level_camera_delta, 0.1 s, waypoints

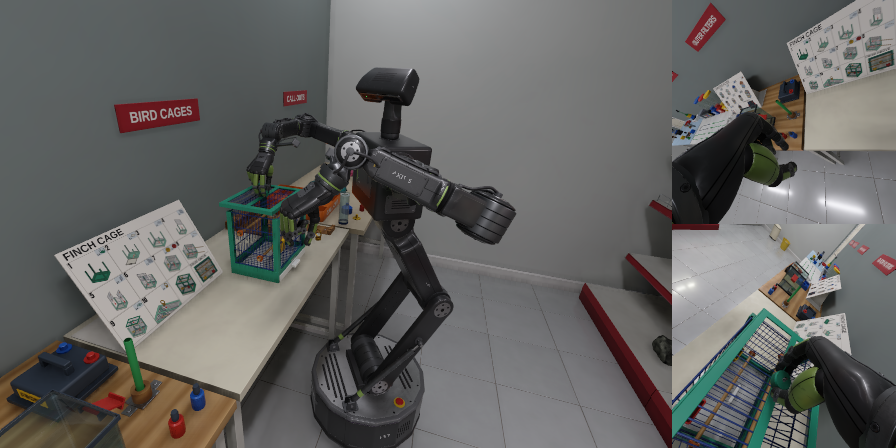R -240 402 1158, -1 100 0, -29 0 -96, 23, tips 16 27 124, 24 64 125, 6 66 125, -10 43 56, -22 42 51. L -65 338 659, 1 100 0, 98 0 22, 10, tips 15 -29 125, 15 -64 126, 6 -43 74, -9 -40 66, -22 -39 60. Base. Camera 691, 2 41 91, 100 -5 0

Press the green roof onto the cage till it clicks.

R516506496499499501486t502528490i498487496m500486494r500500500l500500500 L500500500500500500499t500501500i500500500m500501499r500500500l500500500 B499500500
